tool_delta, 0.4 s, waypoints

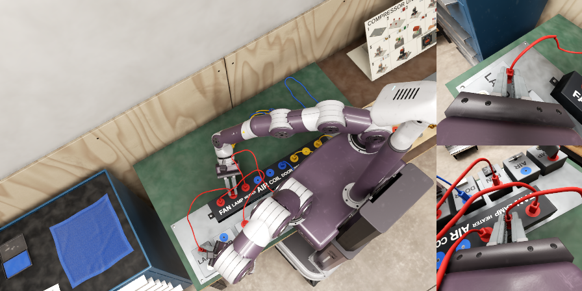R -115 1487 431, 12 63 -77, -99 -2 -17, 15. L -231 1492 200, -76 59 28, 34 0 94, 15. Base. Camera 1554, -11 91 39, 99 12 0

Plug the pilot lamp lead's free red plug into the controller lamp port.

R501503500501499501486 L500502500500496500485 B500500500
